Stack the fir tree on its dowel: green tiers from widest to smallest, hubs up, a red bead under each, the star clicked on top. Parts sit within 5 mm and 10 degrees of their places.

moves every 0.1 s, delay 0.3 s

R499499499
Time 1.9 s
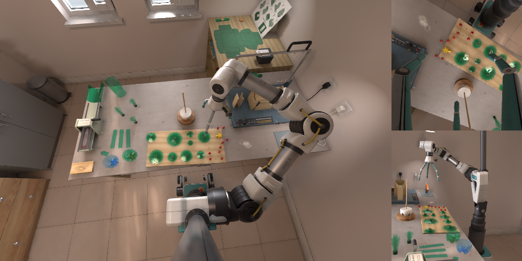C567 R523666340500600500400500494175t500404700i583548700m417548700e601608302

hold
R499500499
Re502499499
Re502496498
Re502493498
Re502492498
Re502491498
Re502489497
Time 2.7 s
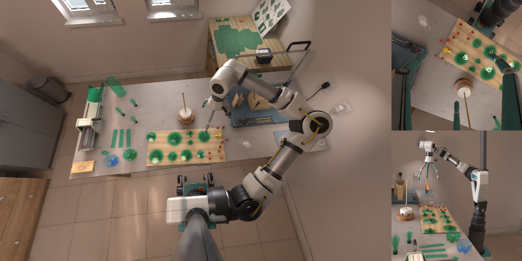C567 R523669342500600500400500494175t500404700i583548700m417548700e601609304

Re502488497
Re502487497
Re502488498
R499500499e502488498
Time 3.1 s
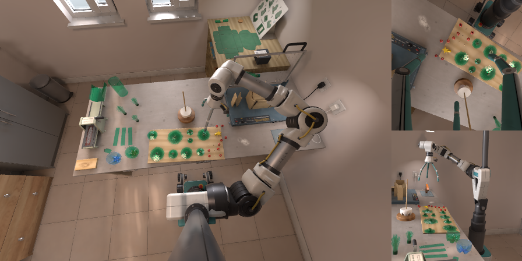C567 R522675349500600500400500494175t500404700i583548700m417548700e601611309

Re502488499
Re502486499
Re502484499
Re502483499
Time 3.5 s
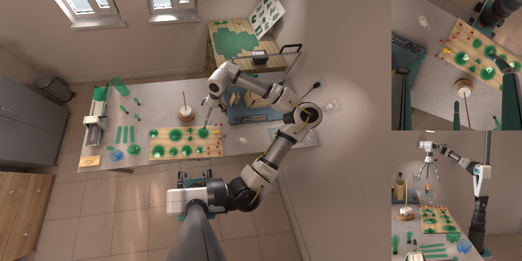C567 R522683355500600500400500494175t500404700i583548700m417548700e601614315

Re502483499
R499499499e502483499
Re502484500
Re501484500
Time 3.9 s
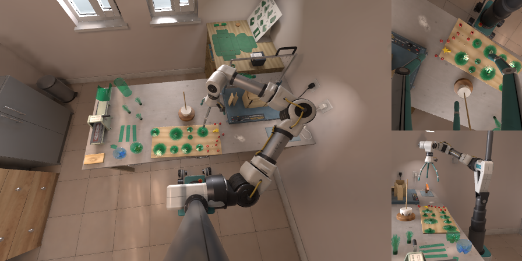C567 R521693361500600500400500494175t500404700i583548700m417548700e600618321

Re501485500
R499499498e501487501
Re502489501
hold
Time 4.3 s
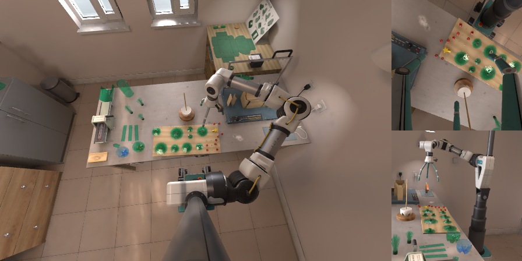C567 R521702365500600500400500494175t500404700i583548700m417548700e600621325

R499498499e502494500
Re501496500
hold
hold
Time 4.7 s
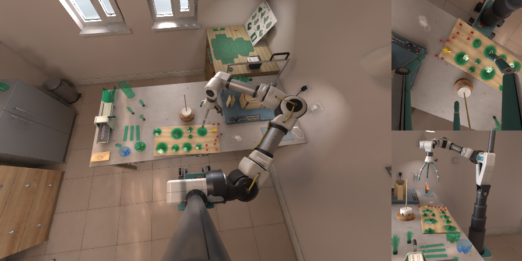C567 R521708367500600500400500494175t500404700i583548700m417548700e600623328

hold
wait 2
R501498499 B500502500
R503498500 B499503500
R504498500 B498505500
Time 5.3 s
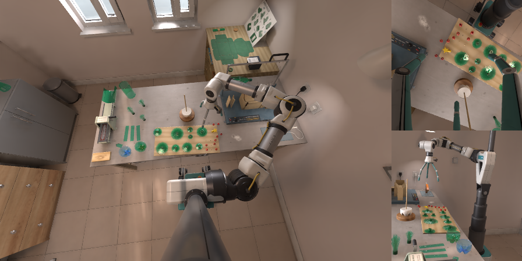C567 R521709368500600500400500494175t500404700i583548700m417548700e599624328

R505498501 B498506500
R507498502 B498508500
R509499503 B498509500
R511499503 B497511500
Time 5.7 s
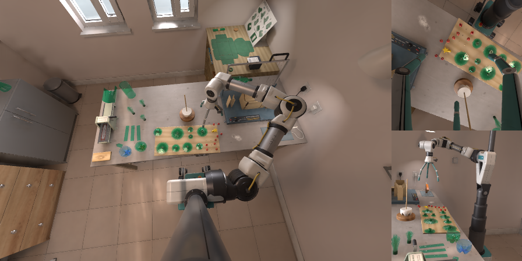C567 R522709368500600500400500494175t500404700i583548700m417548700e599624327

R513499503 B496512500
R514499504 B496513500
R515498505 B496513500
R516499506 B496514500
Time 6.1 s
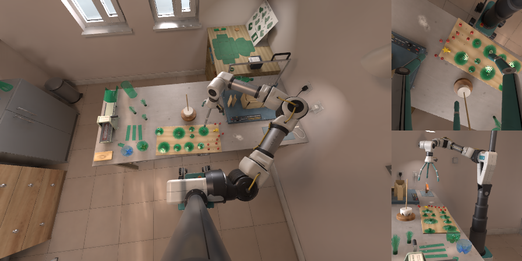C567 R525709369500600500400500494175t500404700i583548700m417548700e601625326

R517499506 B496515500
R518499505 B496516500
R518498505 B495516500
R519498506 B495516500
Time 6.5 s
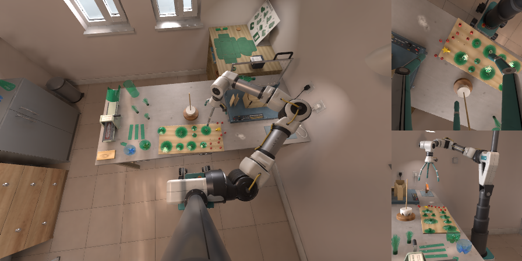C567 R531709371500600500400500494175t500404700i583548700m417548700e605626323

R519498506 B496516500
R520499506 B496516500
R519499506e510501491 B495516500
R518499505 B495516500
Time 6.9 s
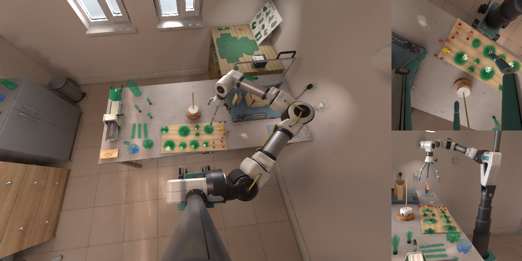C567 R537709373500600500400500494175t500404700i583548700m417548700e608627322

R517498505 B496515500
R516499506 B496514500
R516499506 B496513500
R515499504 B497512500
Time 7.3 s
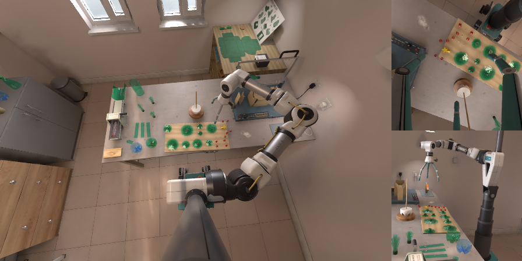C567 R544709376500600500400500494175t500404700i583548700m417548700e611628319

R513499503 B497511500
R512499503 B497510500
R510499503 B497509500
R508498502 B498507500
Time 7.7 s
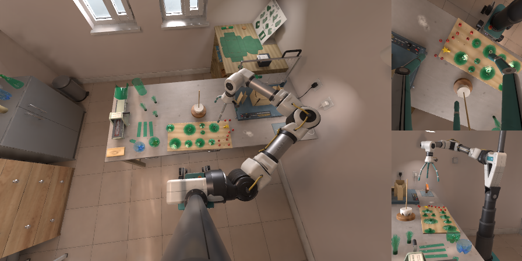C567 R550709378500600500400500494175t500404700i583548700m417548700e614629317

R506499502 B499506500
R505499501 B499504500
B499503500
R501498499
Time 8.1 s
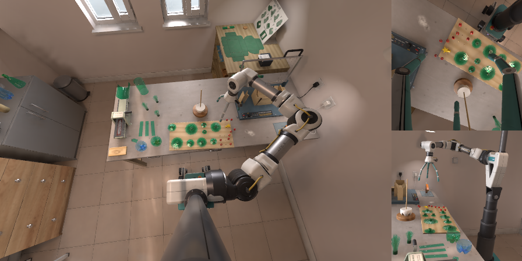C567 R554709380500600500400500494175t500404700i583548700m417548700e615629316

hold
hold
hold
hold
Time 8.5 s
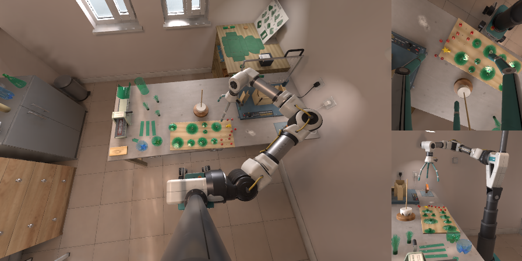C567 R555709380500600500400500494175t500404700i583548700m417548700e616629315

R501508493500497500500t500503500i498499500m502499500
R505520487500493500500t500508500i493496500m507496500
R510536478500488500500t500512500i490494500m510494500
R513546472500485500500t500511500i490494500m510494500
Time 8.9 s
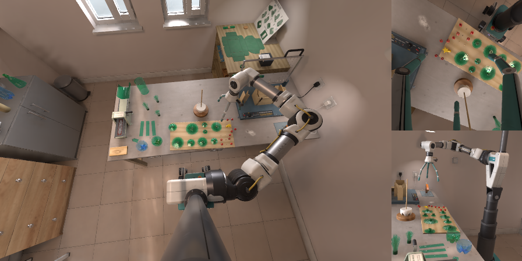C567 R555709380500600500400500494175t500404700i583548700m417548700e616630315

R514554467500482500500t500511500i491495500m510495500
R515556466500481500500t500511500i490495500m510495500
R515558465501480500500t500511500i491495500m509495500e518523479
R515558465500481500500t500511500i491495500m509494500e516521480
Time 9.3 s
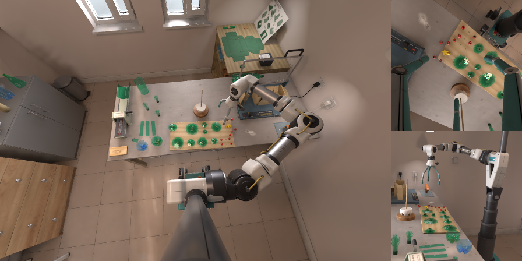C567 R558722373500600500402500481152t500417700i572541700m428541700e621636310

R515557466500480500500t500511500i491494500m509494500e514519481
R515556467500481500500t500511500i491494500m510494500
R514552469501484500500t500511500i490494500m510495500
R513548470500488500500t500511500i490495500m510494500
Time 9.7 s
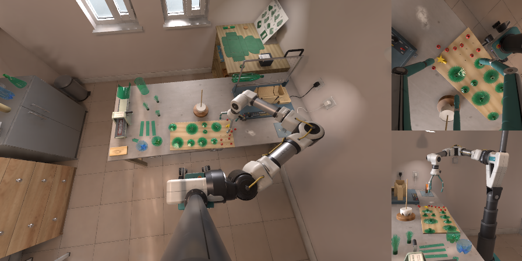C567 R564742362500600500409500459125t500432700i560535700m440535700e627644304

R511540474t500511500i490495500m510494500
R508531480500497500500t500512500i490494500m510494500
R505518488t500512500i490494500m510494500
R502508493t500512500i490494500m510494500
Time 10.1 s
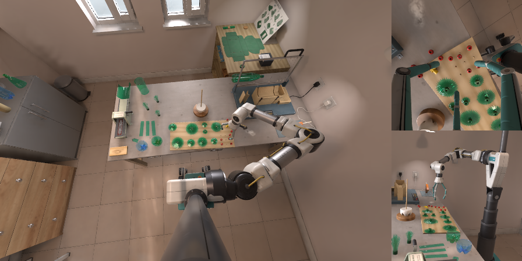C567 R568760352500600500418500443097t500446700i548528700m453527700e630649299

Rt500512500i490494500m511494500
Rt500512500i489494500m511494500
Rt500513500i489494500m511494500
Rt500506500i489494500m511494500
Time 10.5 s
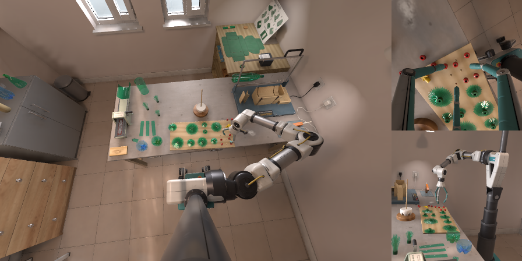C567 R570766348500600500419500442067t500462700i536521700m465520700e630651298

Rt500506500i495497500m505497500
Rt500504500i495497500m504497500
Rt500506498i494497498m506497498
Rt500513496i484490495m517490495
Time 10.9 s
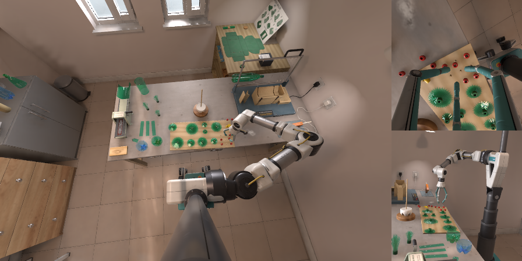C567 R570766348500600500419500442038t500475700i522513700m478513700e630651298

Rt500499500i499499500m501500500
Rt500496502m495503502
Ri508505503
Rm496502501
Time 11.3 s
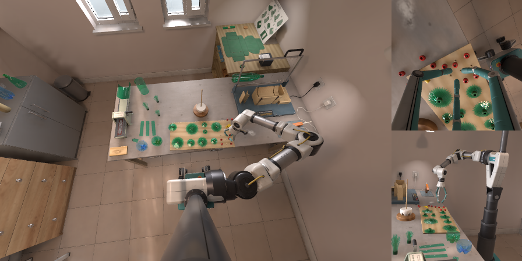C567 R570766348500600500418500442014t500485697i512507697m490506697e630651298

R498498498
hold
hold
hold
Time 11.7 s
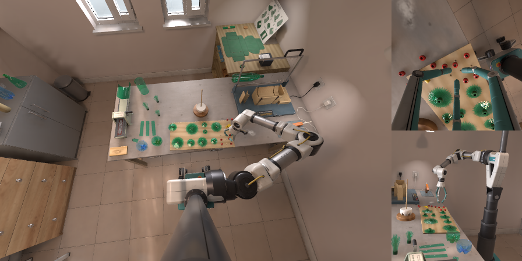C567 R570766348500600500418500442030t500478700i518511700m481511700e630651298

R503508500
R507517501e501509498
R508523501e501513498
R506523501e499512501
R503515499
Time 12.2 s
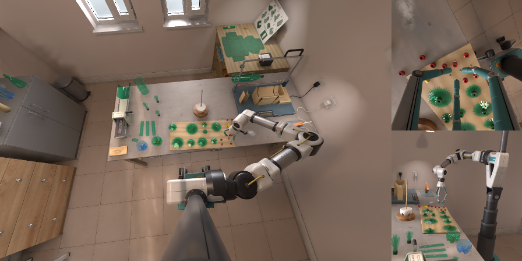C567 R571768348500600500418500442031t500478700i519511700m481511700e630652298

hold
R499501499
hold
hold
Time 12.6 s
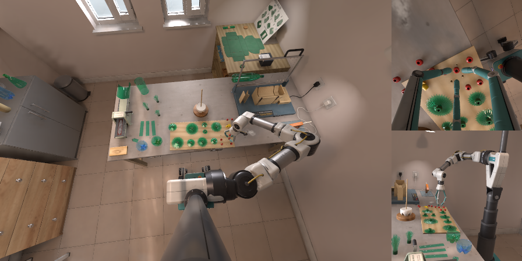C567 R573774348500600500419500442031t500478700i519511700m481511700e630655298

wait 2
R499500499
R499502499
R499505499
R499506499
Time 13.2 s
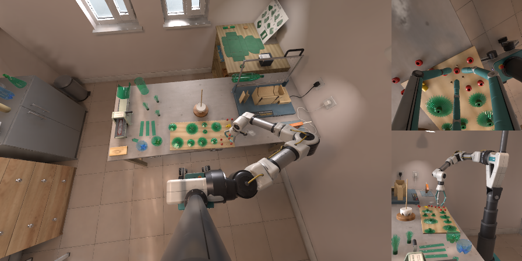C567 R573775348500600500419500442031t500478700i519511700m481511700e630655299

R499506500
R499505500
R499506500
R499506499
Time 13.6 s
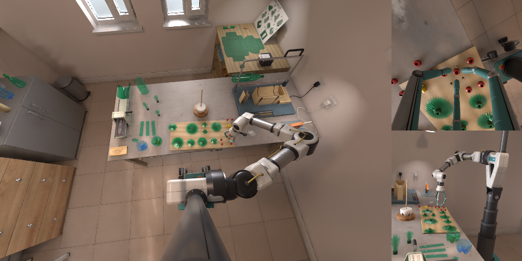C567 R573777348500600500419500442031t500478700i519511700m481511700e629656299

R499506499
R499506499
R499506499
R499506499
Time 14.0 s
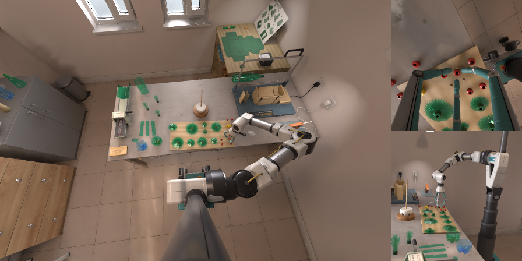C567 R573779348500600500419500442031t500478700i519511700m481511700e629656300

R499506499
R499499499
hold
hold
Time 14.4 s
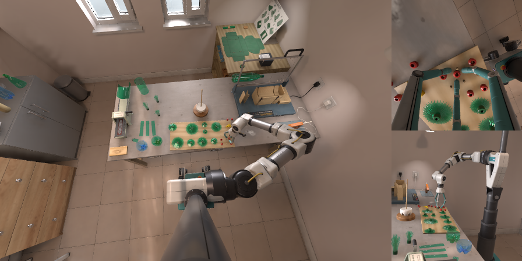C567 R573781349500600500418500442030t500478700i519511699m481511699e628657301

hold
hold
hold
R501498498
R502497498t500503500i497499500m502499500
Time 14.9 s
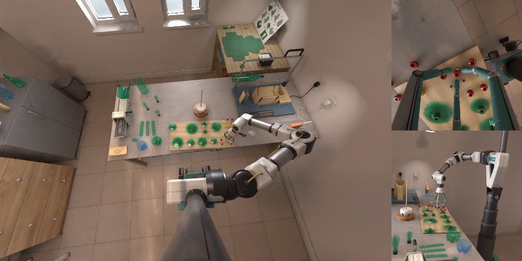C567 R573781348500600500418500442031t500478700i519511700m481511700e628657301

Rt500506500i495497500m505497500
R500497499
Rt500506500i496497500m505497500
R499498499t500506500i496497500m505497500
Rt500506500i495497500m505497500
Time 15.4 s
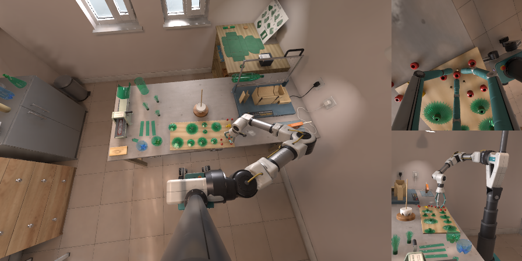C567 R574781348500600500418500442021t500483700i515509700m485509700e629657300

Rt500502499i498499499m502499499
Rt500505498i493496497m507496497
Rt500509496i488493495m512493495
Rt500511496i485491494m515492494
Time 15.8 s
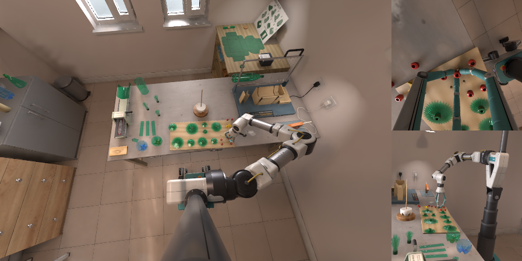C567 R574780348500600500418500442015t500487700i513507700m488507700e629657300

hold
hold
R499488499
R498476500
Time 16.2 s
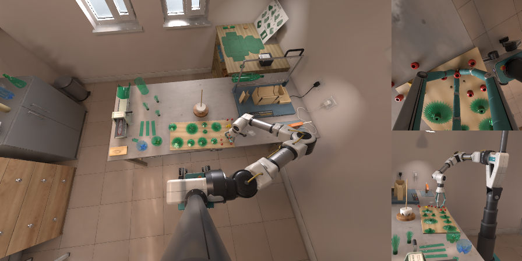C567 R574780348500600500418500442013t500489699i512507699m489506699e629657300

R494460504
R489450510
R481447520
R473449529e489485520
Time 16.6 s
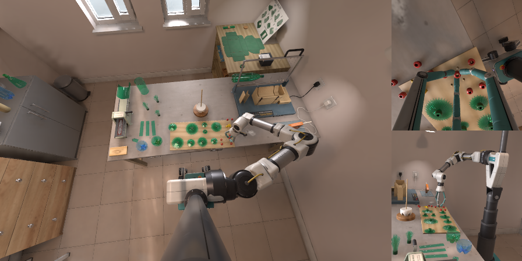C567 R573774349500600500418500442013t500489699i512507699m489506699e630655298

R468452534e483483529
R466453536
R466454536
R465454536
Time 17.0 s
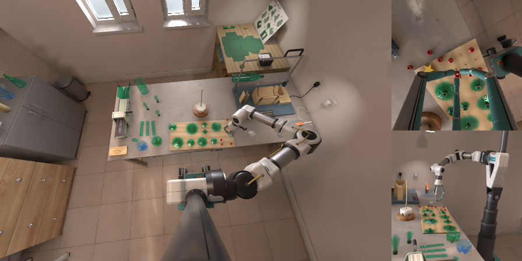C567 R566758357500600500419500442013t500489699i512507699m489506699e627650303

R465454536m514494495
R465454537
R466454536
R466454536e469480528
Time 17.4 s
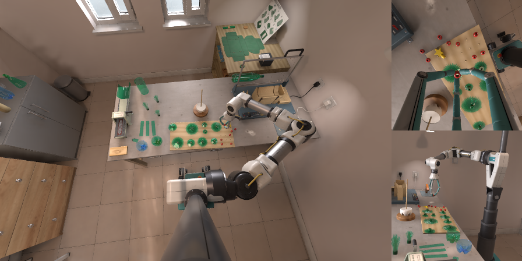C567 R556744368500600500418500442013t500489699i512507699m489506699e622646311

R466454536
R466454536
R466454536
R466454536
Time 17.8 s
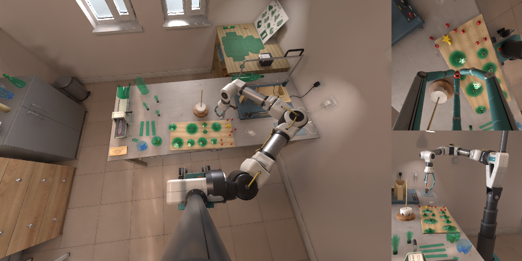C567 R544727382500600500419500442013t500489699i512507700m489507699e609638324

R465454536
R465454536
R465454536
R465455537
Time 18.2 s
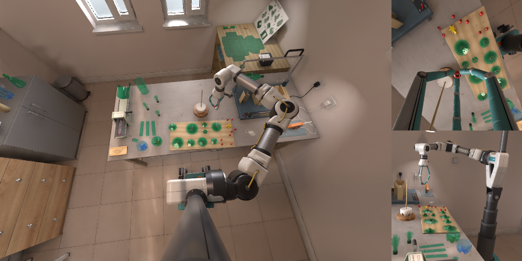C567 R533712395500600499418500442013t500489699i512507700m489507699e596632333

R464460539
R462466541
R460476542
R461486540
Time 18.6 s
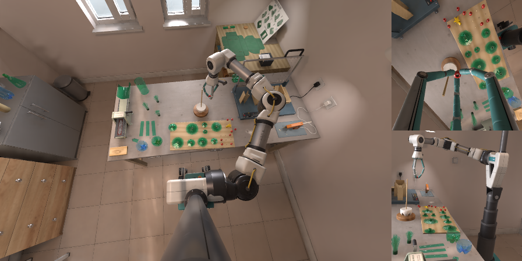C567 R522697408500600499418499442013t500489699i512507700m489507699e579627340

R469500531
R480509521
R491510510
Rt500509497m515494494
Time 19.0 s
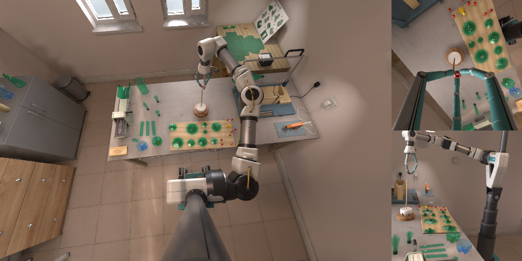C567 R510692422500600499419499442013t500489699i512507700m489507699e556628346

hold
hold
R499499499501500499500
hold
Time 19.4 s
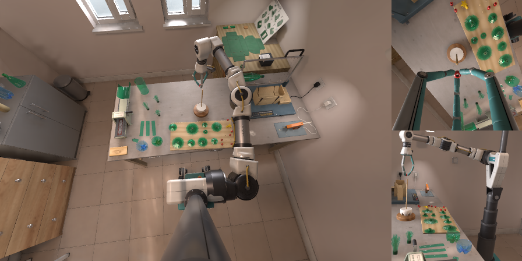C567 R508695425500600500419500442013t500489699i512507700m489507699e552630346

Ri484492493m514494495
hold
hold
hold
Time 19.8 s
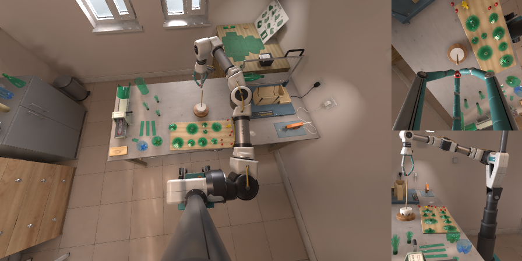C567 R508695425501600500419501442013t500489699i513507699m489507699e551630346

hold
R498499497
hold
hold
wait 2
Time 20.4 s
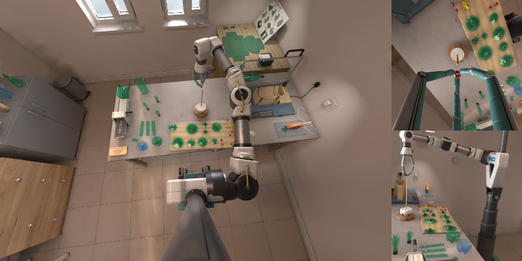C567 R508695425501600500419501442013t500489699i512507699m489507699e551630346

R501500497
R502501496
R503503496
R504503496
R504504496
R503504496
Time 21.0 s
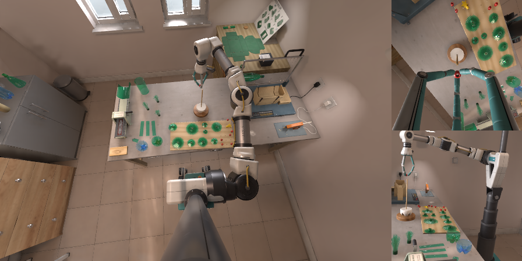C567 R508695424501600500419501442013t500489699i512507699m489507699e553630346

R503504496
R503504496i483493494m513493495
R504504496
R503504496
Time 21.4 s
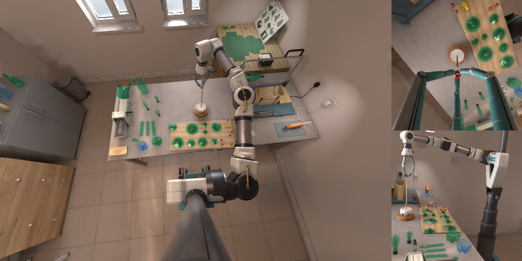C567 R509697424501600500419501442013t500489699i512507699m489507699e555631346

R503503496
R502504496
R501504497
R500505498
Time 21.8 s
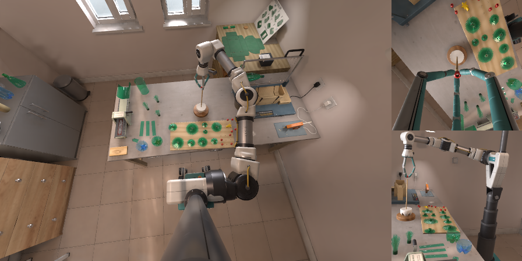C567 R511699423501600500419501442013t500489699i512508699m489506699e558631346

R500505498
R499506498t501508498i484491494m514495495
R499506498
R499505498
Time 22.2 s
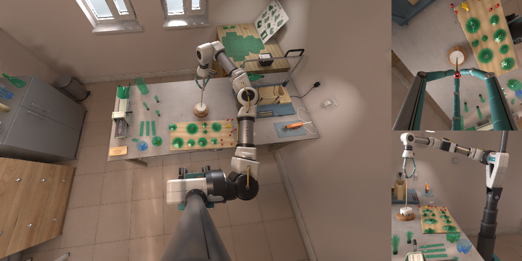C567 R512701422501600500419501442013t500489699i512508699m489506699e559632346

R499503499
R499502498
hold
hold
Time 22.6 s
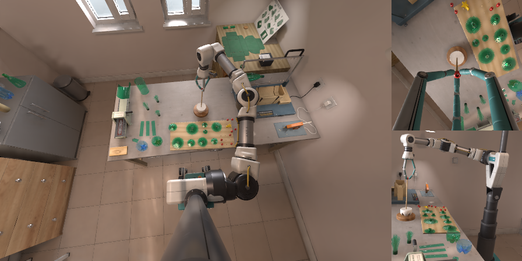C567 R512702422501600500418501442013t500488699i512507699m489507699e559633346

hold
R499509497502500502500
R500521497505500504500t501508497i486493494m512495496
R501535496508500506500t501507498i487493495m511496497
